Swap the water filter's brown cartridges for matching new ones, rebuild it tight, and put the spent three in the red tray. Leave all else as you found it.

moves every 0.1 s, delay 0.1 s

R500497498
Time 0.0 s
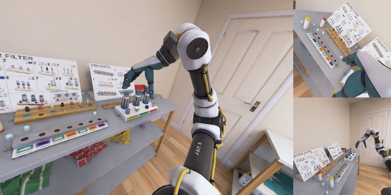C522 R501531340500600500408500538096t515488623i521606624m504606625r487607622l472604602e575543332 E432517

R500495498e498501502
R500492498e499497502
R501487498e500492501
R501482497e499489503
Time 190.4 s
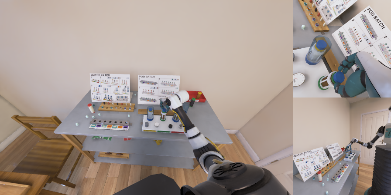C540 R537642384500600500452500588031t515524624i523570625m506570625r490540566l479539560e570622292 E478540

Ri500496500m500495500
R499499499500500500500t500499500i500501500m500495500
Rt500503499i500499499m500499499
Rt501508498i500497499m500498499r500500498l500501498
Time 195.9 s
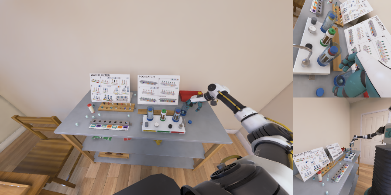C540 R584634381500600500415500553047t515516625i524578625m506577625r490541564l478539559e608583291 E478540

R443491503r500499501
R441495503r500499501
R441495503
R442496503
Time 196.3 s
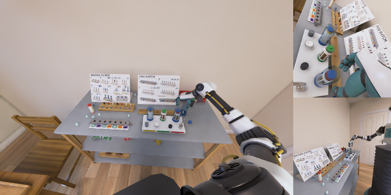C540 R562631383500600500415500553047t515516625i524578625m506577625r490540566l478539559e598597296 E478540

R443498503
R448505502
R456514502
R474524501
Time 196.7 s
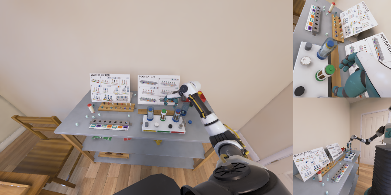C540 R541632384500600500415500553047t515516625i524578625m506577625r490540566l478539559e579611300 E478540

R488530499
R498527498
R500520498
R499509499
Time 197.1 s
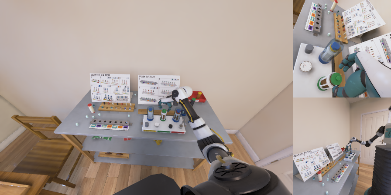C540 R537643384500600500415500553047t515516625i524578625m506577625r490540566l478539559e574616298 E478540

hold
R499498499
hold
hold
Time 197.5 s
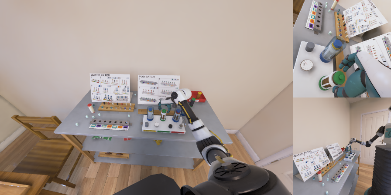C540 R536645384500600500415500553047t515516625i524578625m506577625r490540566l478539559e574616298 E478540

hold
R500498499500499500500t500506500i500495500m500495500
hold
R499498499500500500500t499506499i500495500m500495500
Rt499505499i500495500m500495500
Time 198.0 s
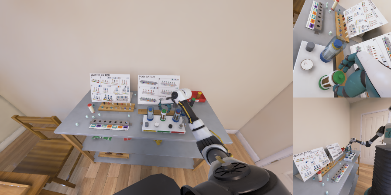C540 R537645384500600500415500552038t516521625i524573625m506573625r490540566l478539559e574616298 E478540

Rt500505500i500495500m500495500
Ri500495500m500495500
Rt500498500i500495500m500495500
Rt500504499i500498499m500498499
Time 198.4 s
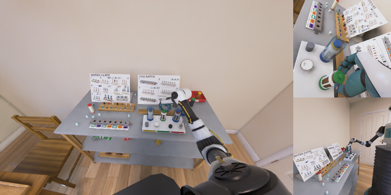C540 R537645384500600500415500552030t515524625i524569626m506568626r490540566l478539559e574616298 E478540

Rt501512497i499496499m500497498r500501498l501500499
Rt502521495i499494498m500495497r500500497l501501497
Rt502520495i499492498m500493497
Ri499491498m500491497r500500497l501500497
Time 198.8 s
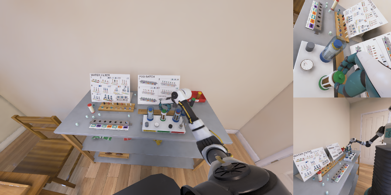C540 R537645384500600500415500552027t515526624i524568625m506568625r490540564l479540557e574616298 E478540

Rr500500497l500500498
Rl500500498
Rr500500497l500500498
R499493499
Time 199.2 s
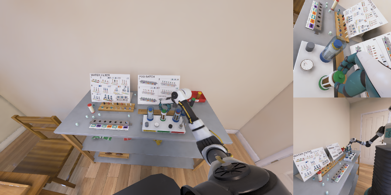C540 R537645384500600500415500552027t515526624i524568625m507568625r491540561l479540554e574616298 E478540

R499483499r499501497l500501498
R499473499
R499469499
R499470498i498490497r500501499l500501499
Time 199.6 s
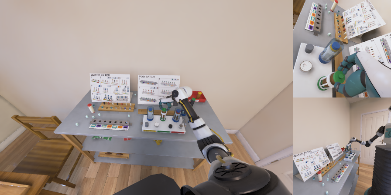C540 R536638384500600500415500552027t515526624i524568625m507568625r490541558l479541552e575614300 E478540

R500470499
R499470499
R500471499i499491498r500501499
R500468499
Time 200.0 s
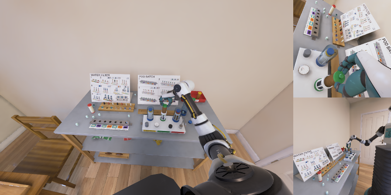C540 R536627384500600500415500552027t515526624i524568625m507567625r490542557l478542551e577610303 E478540

R501465499500501500500
R509461502500506500500
R522459506500513500500
R537465511500520500500
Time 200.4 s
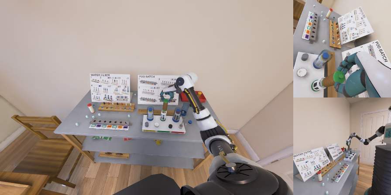C540 R539614385500600500418500557027t515526624i524568625m507567625r490542556l478542551e581603307 E478540

R548478515500526500500
R554490517500530500500
R556496518500531500500
R556498518500532499500
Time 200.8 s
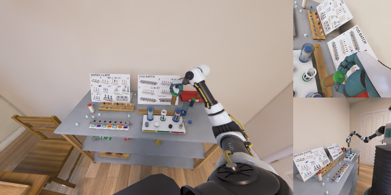C540 R558607391499600500443500582027t515526624i524568625m507567625r490542556l478542551e592595304 E478540

R556498519500531499500
R554499518501531499500
R556498518501532499500
R555501518500531499500
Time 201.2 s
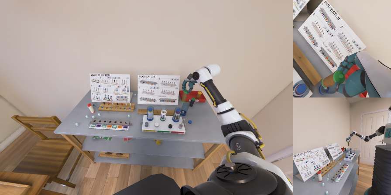C540 R580607399500600500482500598027t515526624i524568625m507567625r490542556l478542551e595591303 E478540

R552507517500529499500
R542519513500524499500
R526530508500516499500
R512529503500508499500
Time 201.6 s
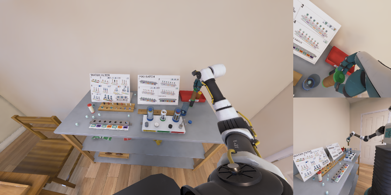C540 R600611406500600500519500598027t515526624i524568625m507567625r490542556l478542551e590593307 E478540

R503516500
hold
hold
hold
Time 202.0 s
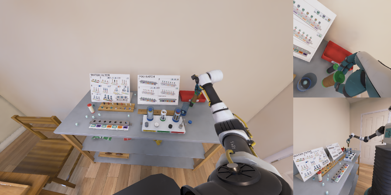C540 R602618407500600500523500597027t515526624i524568625m507567625r490542556l478542551e589594306 E478540

hold
hold
B499498501
B498494503
B497489506
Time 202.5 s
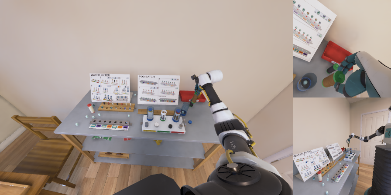C540 R602618407500600500523500597027t515526624i524568625m507567625r490542556l478542551e590594306 E478540

B496484509
B494479512
B493475514
B492471516
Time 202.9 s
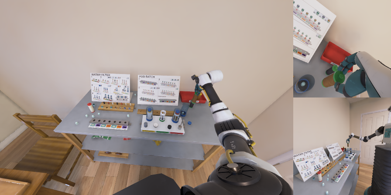C540 R602618407500600499523500597027t515526624i524568625m507567625r490542556l478542551e591594307 E478540

B492468518
B491465520
B490462522
B489459523
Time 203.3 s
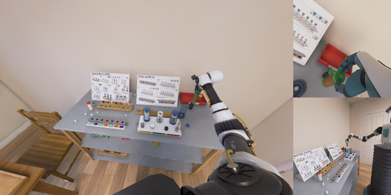C540 R602618407500600500523500597027t515526624i524568625m507567625r490542556l478542551e591594308 E478540

B488458524
B488456525
B488456525
B488455526
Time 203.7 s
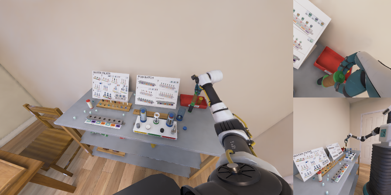C540 R602618407500600500523500597027t515526624i524568625m507567625r490542556l478542551e591594308 E478540

B488455526
B489456525
B489457524
B489458524
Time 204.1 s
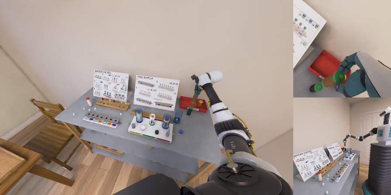C540 R601618407500600500523500597027t515526624i524568625m507567625r490542556l478542551e591595308 E478540

B489460523
B490463521
B491466519
B492470517
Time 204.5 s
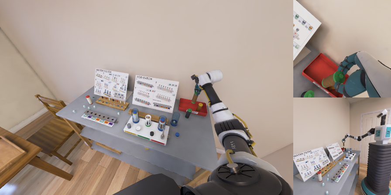C540 R601618407500600500523500597027t515526624i524568625m507567625r490542556l478542551e590595307 E478540

B493473515
B493477513
B495482510
B496486508
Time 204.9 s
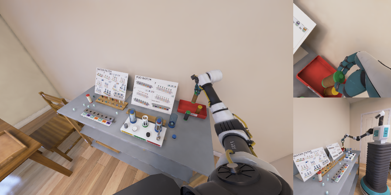C540 R601618406500600499523500597027t515526624i524568625m507567625r490542556l478542551e589595306 E478540

B498491505
hold
hold
hold
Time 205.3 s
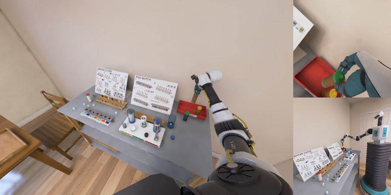C540 R601618406500600499523500597027t515526624i524568625m507567625r490542556l478542551e588595306 E478540

hold
hold
hold
R500512499t503518495i498490497m499492498r500501499
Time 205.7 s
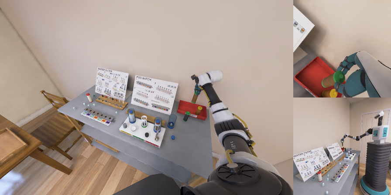C540 R602618407500600500523500597027t515526624i524568625m507567625r490542556l478542551e590594306 E478540

R499527499
R499542499
R500546500501500500500
R500549500
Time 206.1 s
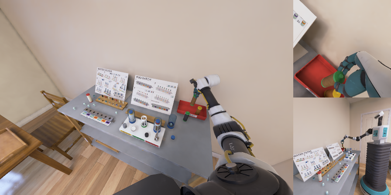C540 R602630407500600499523501597027t516526624i523568625m506567625r490543556l478542551e587599304 E478540

R500546500
R499540499
R499531498
R499522498t501518495
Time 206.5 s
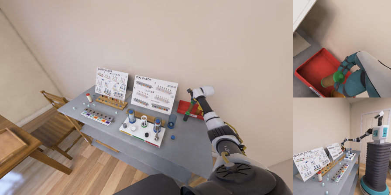C540 R602648407500600500523500597027t516526624i523568625m506567625r490543556l478542551e583605304 E478540

R499515498
R499506499
hold
hold
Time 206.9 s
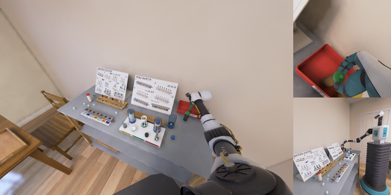C540 R602654408500600500523500597027t515526624i523568625m506567625r490543556l478542551e581606304 E478540

Rt501514496i500493498m500494498
R499499499500499500500t500505499i500498499m500498499
Rt500499500i500501500m500501500
R499496498500499500500t500497500i499503500m500503500
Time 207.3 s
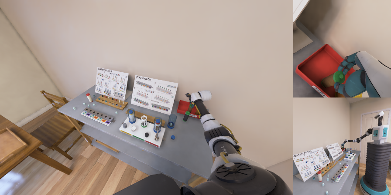C540 R602654408500600500522500598029t515525624i524569625m506568625r490543556l478542551e581606304 E478540

R499483498500500500500t500495500i499505500m500505500
R499468497500501500500t500490500i500511500m500512500r500498504l500499501
R494461490t500492500i500507500m500509500l501498505
R486467480t500496500r500498507l500499504
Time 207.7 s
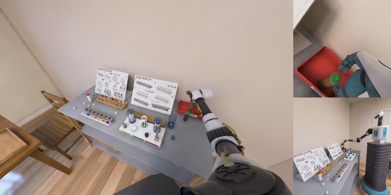C540 R601645406500600500523500597047t515516624i523578625m506578625r490541559l478540553e585604302 E478540

R477482468m501500500l500499503
R472495460r500500504l500500502
R471504458r500500502
R474504464r500500502l500500502
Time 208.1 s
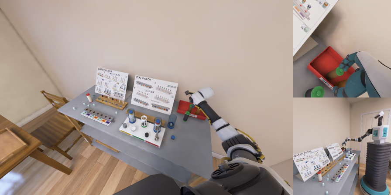C540 R592641393501600500523499597048t515515624i523578625m507578625r490541564l478540557e598602289 E478540

R483502479i501500500r500500502
Rl500500502
R499499499
R499499500
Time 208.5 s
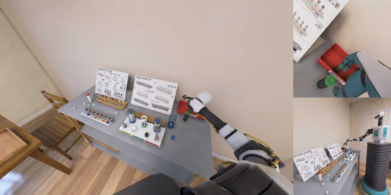C540 R588642388500600500523500597048t515515624i524578625m507578625r490541566l478540559e602601285 E478540

Rl501499501
R499505499
R499515498
R498523498
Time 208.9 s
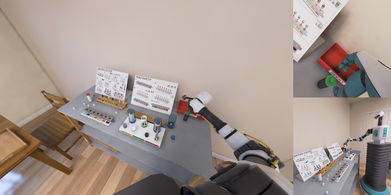C540 R588645388500600500523500597048t515515624i524578625m507578625r490541566l479539560e601602284 E478540

R498524499
R498519500
R499514499
R499509499
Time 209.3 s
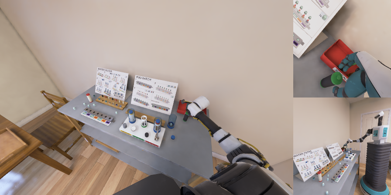C540 R587654387500600500523500597048t515515624i524578625m507578625r490541566l479539560e597608283 E478540

R499504499
R499500499
hold
hold
Rt500505500i500495500m500495500
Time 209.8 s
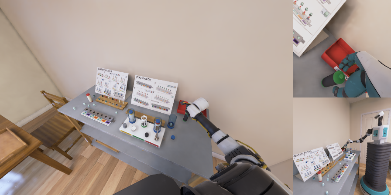C540 R587655387500600500523500597048t515515624i524578625m507578625r490541566l479539560e596609283 E478540

hold
Rt500505500m500495500
Rt500504500i500496500m500495500
Rt500504500i500496500m500495500
